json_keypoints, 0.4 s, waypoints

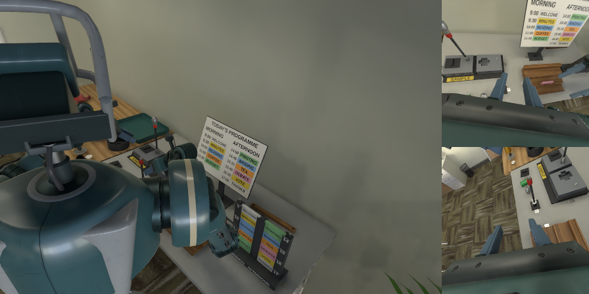R 456 -122 280, 51 53 -68, 58 -79 -19, 56. L 608 -31 339, 21 -71 -67, -96 -29 0, 34. Base. Camera -353 -178 897, 82 -20 -54, -20 -98 6
{"right": {"points": [395.3, -185.9, 361.3, 433.9, -91.8, 287.2, 477.9, -151.9, 272.7]}, "left": {"points": [582.9, 54.2, 419.8, 582.4, -38.6, 339.1, 633.9, -23.2, 339.0]}, "base": [0.0, 0.0, 0.000]}

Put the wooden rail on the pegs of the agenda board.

{"right": {"points": [395.0, -186.2, 361.3, 433.8, -92.1, 287.3, 477.7, -152.2, 272.8]}, "left": {"points": [582.7, 53.8, 419.8, 582.4, -38.9, 339.0, 633.9, -23.5, 339.0]}, "base": [4.9, -11.9, 0.163]}
